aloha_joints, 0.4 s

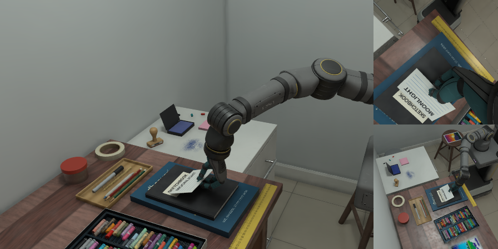R joints -12 72 68 58 104 -76 68, 543 335 819, 78 -1 -63, -63 2 -78, 0, tips 13 37 103, 18 43 105, 4 44 105. Torso joints 456. Camera 146 1026 1390, 47 -76 -45, -86 -50 -6
[-0.206, 1.256, 1.186, 1.007, 1.816, -1.331, 1.182, 0.00, 0.013, 0.037, 0.103, 0.018, 0.043, 0.105, 0.004, 0.044, 0.105, 0.456]

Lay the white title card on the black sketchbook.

[-0.224, 1.282, 1.182, 0.965, 1.826, -1.341, 1.161, 0.00, 0.017, 0.066, 0.085, 0.015, 0.019, 0.089, 0.004, 0.029, 0.095, 0.456]
